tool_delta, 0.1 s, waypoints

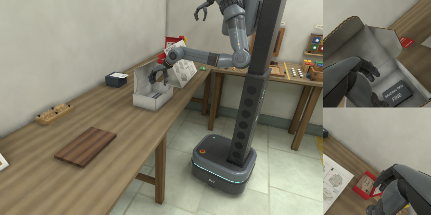R 323 188 1910, 0 100 0, -91 0 41, 43, tips 17 17 124, 26 76 125, 6 77 125, -15 78 121. L -5 497 1268, -1 100 2, 89 2 -46, 60, tips 17 -9 124, 27 -85 125, 6 -84 125, -16 -84 121. Base. Camera 1395, 1 47 88, 100 -2 0

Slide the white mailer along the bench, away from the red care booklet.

R501500499500500499499t500500500i500501499m500501501r500500500 L474548507500501500491t500496500i500505500m500506500r500506500 B500500500
